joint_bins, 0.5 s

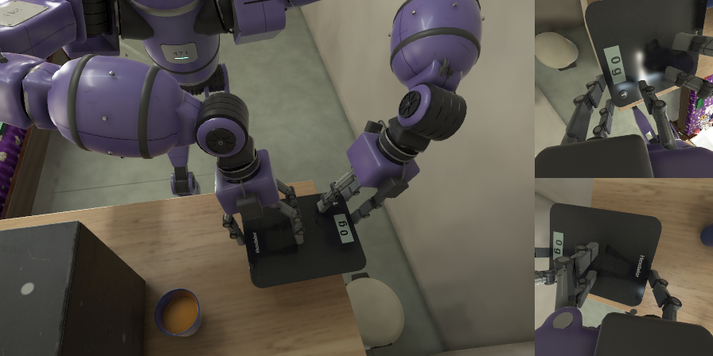R joints 131 42 -90 95 -86 63 -95, 607 144 116, 28 25 -93, -1 -97 -26, 97. L joints -22 132 39 91 140 -65 14, 574 296 119, 5 -33 -94, 1 -94 33, 57. Torso joints 430. Camera 830 75 664, -52 14 -84, 18 98 5

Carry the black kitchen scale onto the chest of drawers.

127 141 128 145 126 127 131 189 138 126 126 147 121 135 147 109 128
